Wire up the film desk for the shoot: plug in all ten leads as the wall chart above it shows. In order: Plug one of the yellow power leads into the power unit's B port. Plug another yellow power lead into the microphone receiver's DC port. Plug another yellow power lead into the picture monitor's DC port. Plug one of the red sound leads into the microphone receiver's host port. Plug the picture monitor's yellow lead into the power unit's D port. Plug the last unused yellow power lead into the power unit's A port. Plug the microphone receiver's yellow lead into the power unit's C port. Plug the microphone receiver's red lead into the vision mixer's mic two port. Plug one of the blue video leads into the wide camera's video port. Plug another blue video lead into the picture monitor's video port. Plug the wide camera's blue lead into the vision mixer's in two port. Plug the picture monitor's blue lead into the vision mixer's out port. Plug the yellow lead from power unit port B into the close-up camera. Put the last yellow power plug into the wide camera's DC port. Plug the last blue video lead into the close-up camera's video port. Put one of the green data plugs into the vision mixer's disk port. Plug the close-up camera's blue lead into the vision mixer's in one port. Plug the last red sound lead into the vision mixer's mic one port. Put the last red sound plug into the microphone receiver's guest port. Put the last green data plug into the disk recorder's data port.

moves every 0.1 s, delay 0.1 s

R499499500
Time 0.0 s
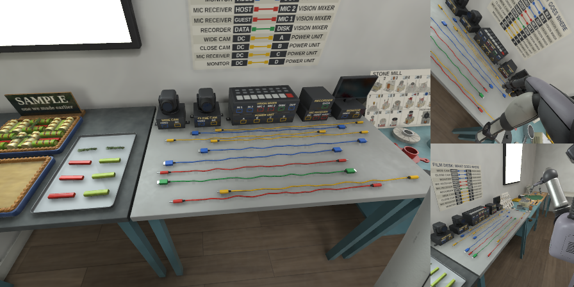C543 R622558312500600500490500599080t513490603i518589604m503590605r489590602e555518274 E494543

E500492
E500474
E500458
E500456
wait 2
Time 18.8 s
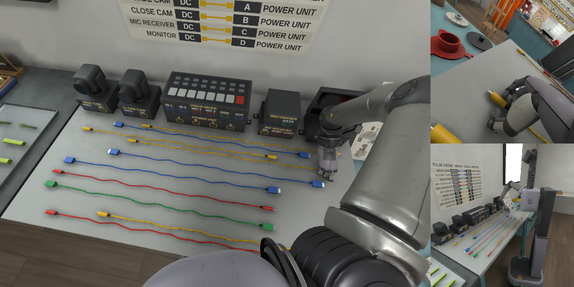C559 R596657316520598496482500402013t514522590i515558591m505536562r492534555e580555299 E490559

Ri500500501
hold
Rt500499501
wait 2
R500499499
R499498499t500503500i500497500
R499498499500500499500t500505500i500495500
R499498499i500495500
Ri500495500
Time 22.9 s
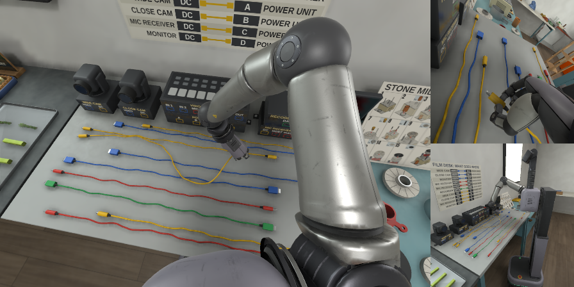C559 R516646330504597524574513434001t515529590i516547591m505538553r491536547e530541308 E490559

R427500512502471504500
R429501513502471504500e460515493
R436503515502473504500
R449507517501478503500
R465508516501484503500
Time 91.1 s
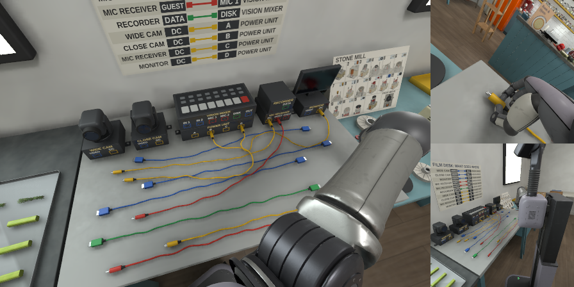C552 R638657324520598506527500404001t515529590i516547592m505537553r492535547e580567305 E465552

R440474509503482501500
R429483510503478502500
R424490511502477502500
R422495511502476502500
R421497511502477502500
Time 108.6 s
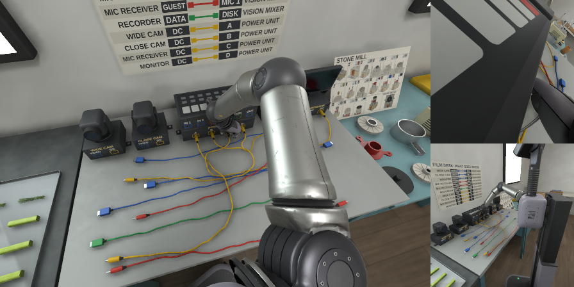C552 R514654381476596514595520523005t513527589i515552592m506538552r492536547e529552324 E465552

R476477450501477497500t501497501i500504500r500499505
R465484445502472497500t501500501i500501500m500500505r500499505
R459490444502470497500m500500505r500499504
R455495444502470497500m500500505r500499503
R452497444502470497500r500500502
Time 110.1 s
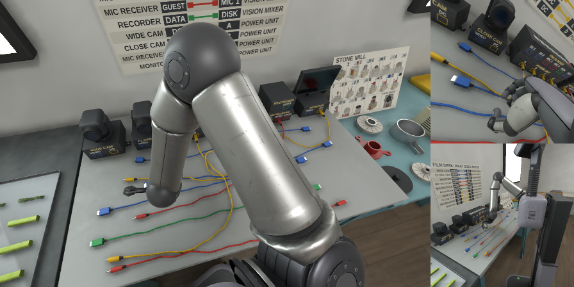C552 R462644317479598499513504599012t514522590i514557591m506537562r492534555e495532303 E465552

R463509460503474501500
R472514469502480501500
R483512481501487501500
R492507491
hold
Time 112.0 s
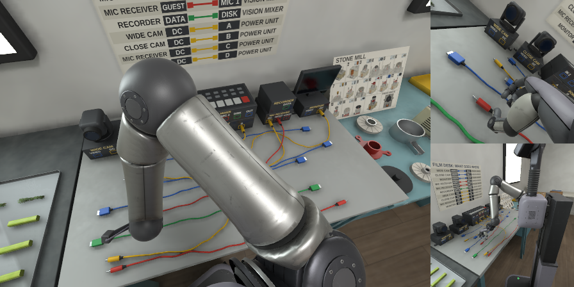C552 R446650301480598495477500597012t514522590i514557591m506537562r492534555e483539297 E465552

R495521498500499500500e497526515
R498516499
R500510499
R500504499
hold
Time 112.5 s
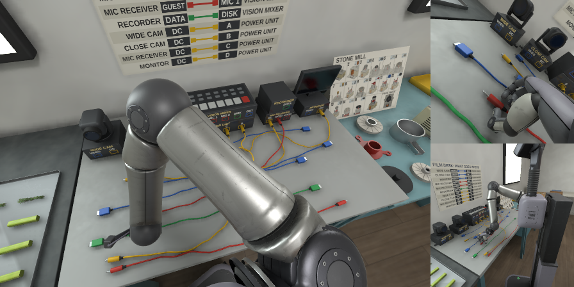C552 R444658300480598495475500597012t514522590i514557591m506537562r492534555e481548302 E465552

Rt500504500i500496500
Rt501505500i501495500
hold
Ri500495500
Rt500501500i500495500
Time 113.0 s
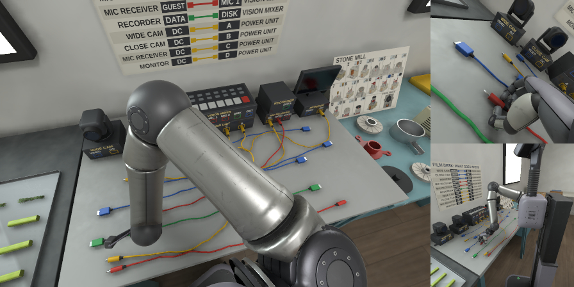C552 R444658300480598495475500597006t515526590i515553591m506537562r492534555e481549302 E465552

Rt500501500i500495500
Rt500502500i501495500
Rt500499500i500499500
Rt501508496i502492495m500500499r500500499
Rt502517489i503484488m500500497r500500497
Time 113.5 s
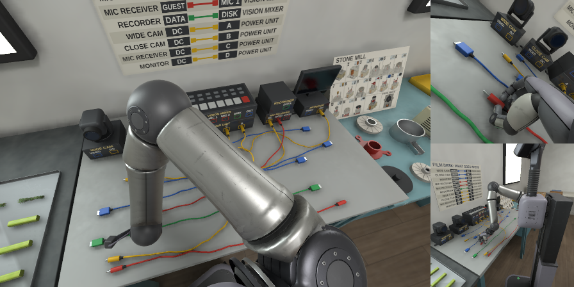C552 R444658300480598495475500597003t515527591i515548592m506537562r492534555e481549302 E465552

Rt503523485i505480484
Rt503521486m500500497
Rt503523485i505478483m500500497r500500498
Rr500500498
Rm500500497r500500498
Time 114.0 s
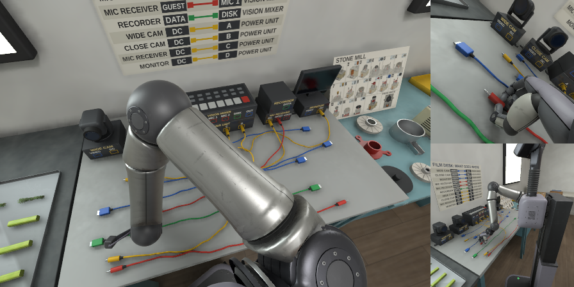C552 R444658300480598495475500597000t515529590i515547592m506537558r492534552e481549302 E465552

Rr500500498
hold
R502493502500502500500m500500498r500500498
R505479506500505500500
R512470515499511499500
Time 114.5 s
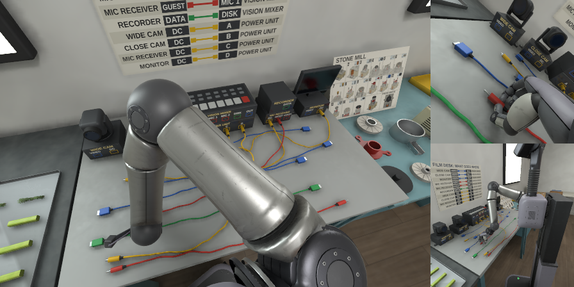C552 R445657301480598495476500597000t515529590i515547592m506537555r492534549e481548302 E465552

R523467526498519499500i505479481m500501498r500501499
R533473534496525500500
R540480539496529500500
R543485540496530500500
R546488541496530500500r499501499
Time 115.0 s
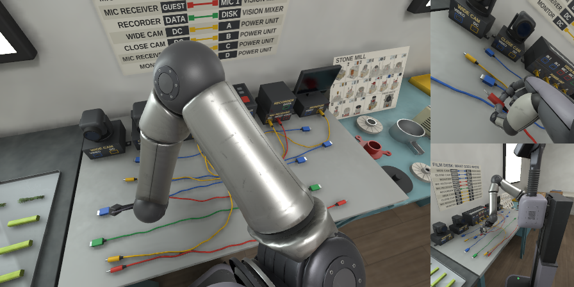C552 R456646313479598497507504600001t515529590i516547592m506538552r492535548e492537305 E465552

R549489542496530501500
R552489542496530501500
R555489542496530501500
R556489542497530502500
R556489541497530502500
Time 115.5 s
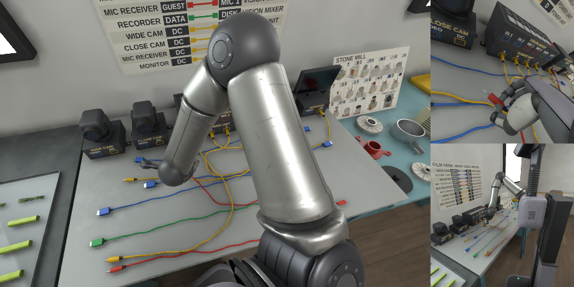C552 R477642331477597501548511587001t515529590i516547592m506538552r491536547e509532310 E465552

R556489540498530502500
R555490538498530502500
R553490536498530503500
R551491535498530503500
R550493534498530503500
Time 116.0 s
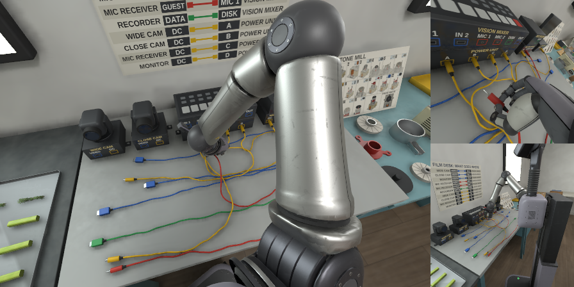C552 R500637348475596508580516558001t515529590i516547592m506538552r491536547e528529312 E465552

R544496533498527503500
R534502531499522502500
R522504524500516501500
R511503514
R504501505
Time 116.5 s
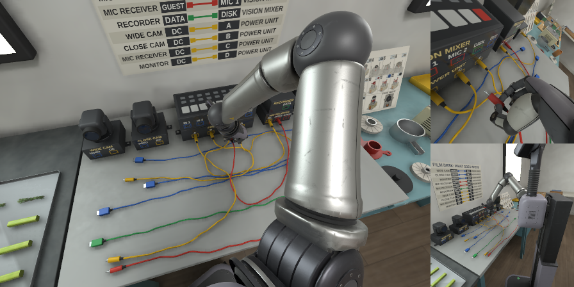C552 R516637361475596514594521528001t515529590i516547592m506538552r491536547e538533314 E465552

hold
R500499499500500500500
hold
hold
R497499507
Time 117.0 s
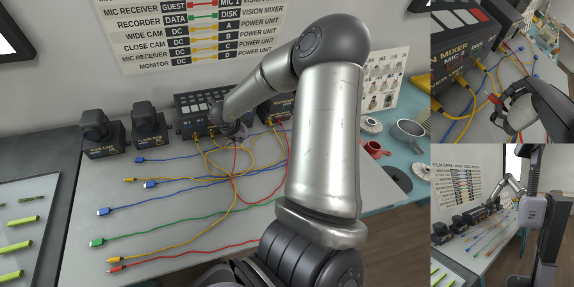C552 R516638362475596514594520526001t515529590i516547592m506538552r491536547e539534315 E465552

R496500515
R495501523500499500500
R494501527
R493500528
R494499526
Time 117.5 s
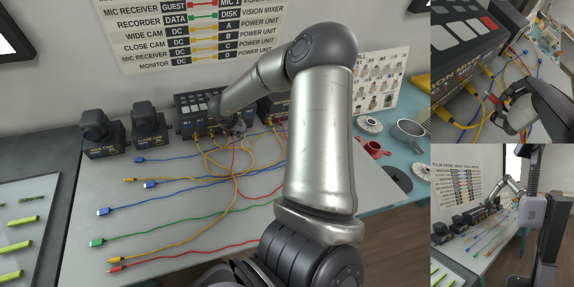C552 R515638370475596514594520527001t515529590i516547592m506538552r491536547e538537317 E465552

R494499521
R495499517
R496499514
R496499512
R496499510
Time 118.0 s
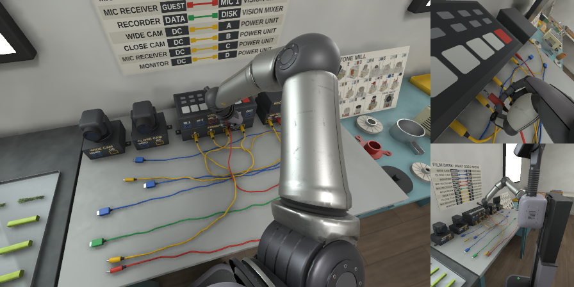C552 R513638379475596514594520527001t515529590i516547592m506538552r491536547e535542320 E465552

R495499509
R494499510
R493500510
R491500511
R490501511
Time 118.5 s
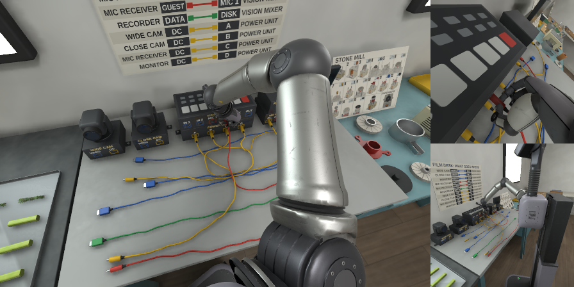C552 R512638382475596514594520527000t514529590i516547592m506538552r491536547e534544322 E465552

R488501511
R487501508t505522485i506478480
Rt505522485i506478482
hold
hold
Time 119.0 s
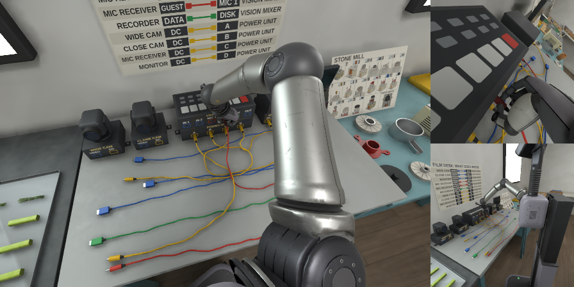C552 R510639384476596514594520526000t513531589i515548592m506538552r491536547e531546324 E465552

R496499502500499501500t503516490i504482487
R502497499500500500500t501506497i501492497
R503497497t500499500i500500501
R503496496t500498500i500501500
R505490491t500497499i500503499
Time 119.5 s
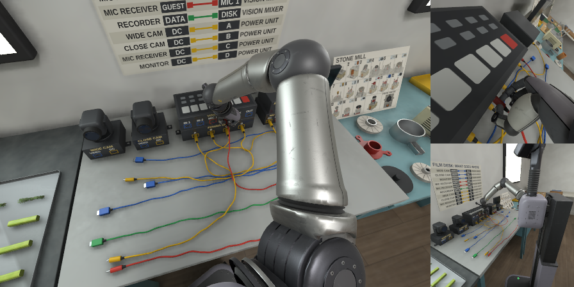C552 R512638382475596514594520526002t513529590i515549593m506538552r491536547e534544321 E465552

R508480484t500496500i500503499
R511471472t500492501i499508499m500499504r500499504
R512467462501500498500t501496501i499505500m500498506
R511469455501500497500t500490502i498510500m500499507r501499504
R509472452501500495500i499508500m500500505r501499505
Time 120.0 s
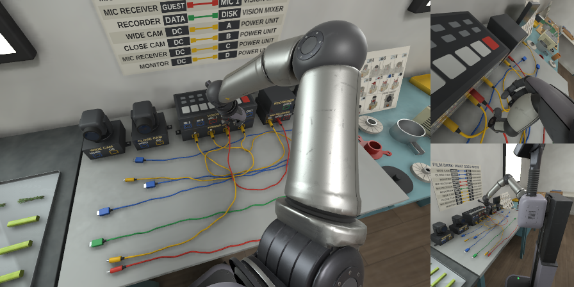C552 R515629373476596515595519526011t513522590i514557592m506536557r491535550e540536316 E465552

R505477458501500493500t500494500m500500504
R502481467501500492500r500499503
R500487480501500494500r500500502
R499493489
hold
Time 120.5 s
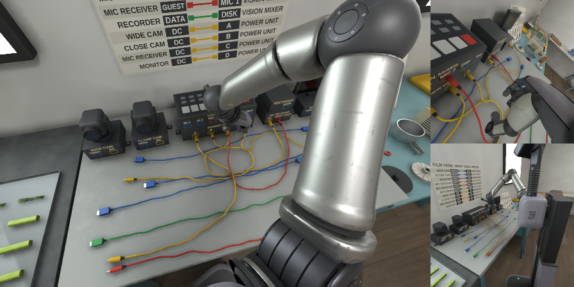C552 R517621359484597517596511527022t513516591i513564592m506536562r492534555e542526307 E465552

hold
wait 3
R499499499
R498499499
hold
hold
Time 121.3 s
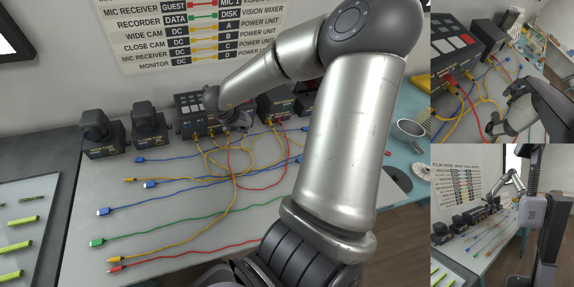C552 R517620358485597517596511527022t514516591i513564592m506536562r492534556e542525307 E465552

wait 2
Rt500499501i500501501m499500501
Rt500496506i500506508m499501510
Rt501487513i502515513m498513530
Rt500479512i505521511m499532540
Rt501479506i506517504m501549531
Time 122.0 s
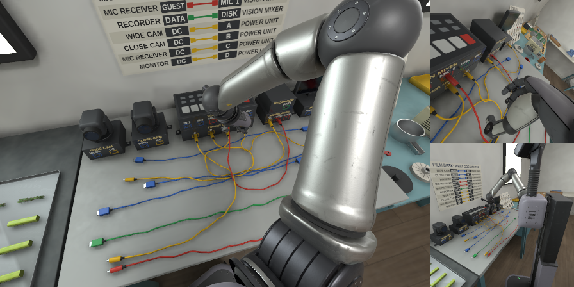C552 R517620358485597517596511527038t514507601i514576603m504541583r492534556e542525307 E465552

Rt499487500i505508500m501541514
Rt499494499i503502500m502525502
hold
hold
hold
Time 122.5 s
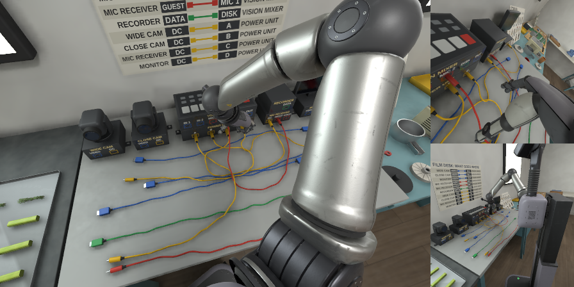C552 R517620358485597517596511527080t513490603i520587605m506589606r492534556e542525307 E465552

R485502491501493499500t500511501i500492500m500492500
R470505482501485499500i500489500m500488500e481495498
R452508472501476499500t500513501i500489500m500489500
R442510466501472499500t500512500i500490500m500489500
R436512463502470499500t499512500i500488500m500488500
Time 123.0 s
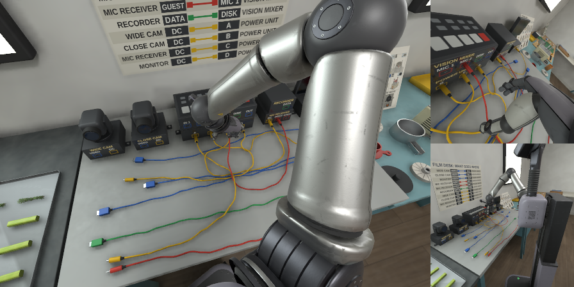C552 R504623351483597514588509548058t513504605i520574606m506576606r492534556e534523306 E465552

R435513463502470499500t500512500i500489500m500488500
R434513463502471499500t500510500i500490500m500488500
R433513463501471499500t501510499i499496500m500495499r500500499
R432512464501472500500t500501500i500497500m500497500r499500500
R432512464501472500500t500504499i500496499m500496499
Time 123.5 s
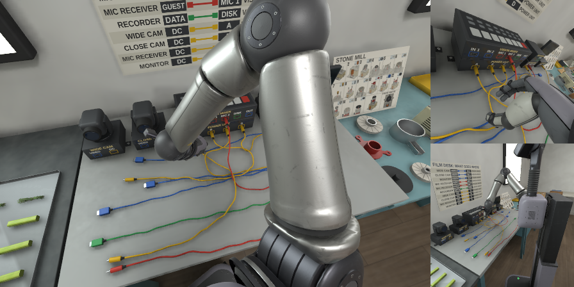C552 R479628337480598509563506577031t513519604i520562606m506562605r492534555e519524306 E465552

R432512464502473501500t501517495i499489497m499489497r500500498
R432513464502473501500t500505499i500497499m500498499r501500500
R432513464502473501500t499496501i500503501m500502501
R432513464502473500500r500500501
R433513464502472501500
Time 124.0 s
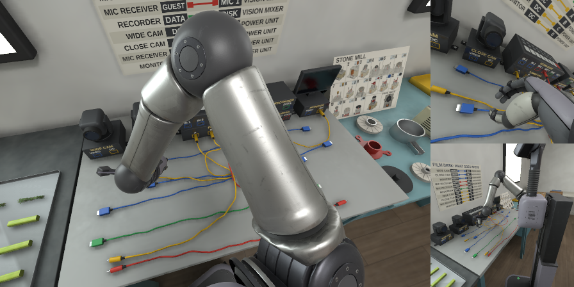C552 R450633323477597504529503596023t513523604i520558605m505559605r492534555e500529303 E465552

R433513464502471501500
R434515465502470501500
R437517467502470501500
R448520473501475501500e476530498
R461522480501481502500e483530504
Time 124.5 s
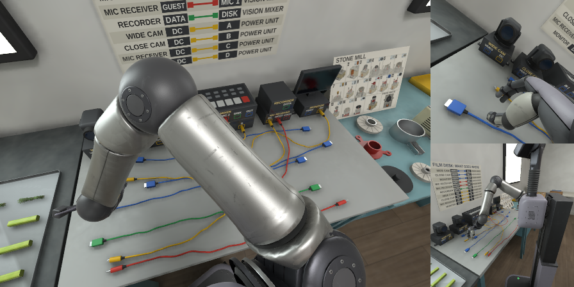C552 R423640309477597496487501599028t512519604i520560605m505560605r492534555e484538297 E465552

R478516488500489502500e490522505
R490509495500494501500e496512503
hold
hold
hold
